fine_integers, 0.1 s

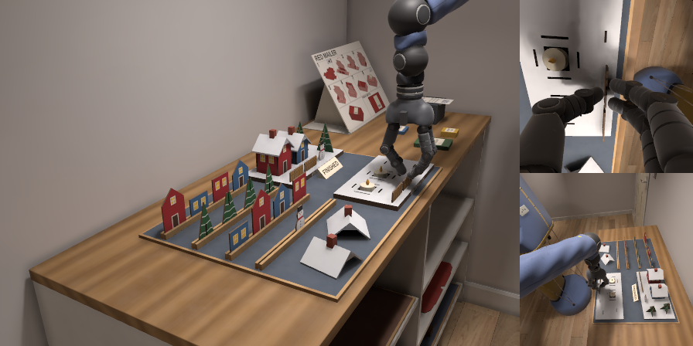R 570 -328 68, -5 -1 -100, -100 -4 5, 7, tips 0 -16 176, 15 14 178, -15 14 178. Base. Camera 197 791 513, 55 -75 -37, -81 -58 -4
56983,-32847,6782,22345,-21544,-414,662,0,-1554,17583,1517,1362,17801,-1517,1355,17756,0,0,0

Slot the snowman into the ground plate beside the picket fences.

58121,-29444,9611,22445,-21635,-279,1613,0,-2010,17584,1517,1922,17806,-1517,1858,17757,-5,-5,-1
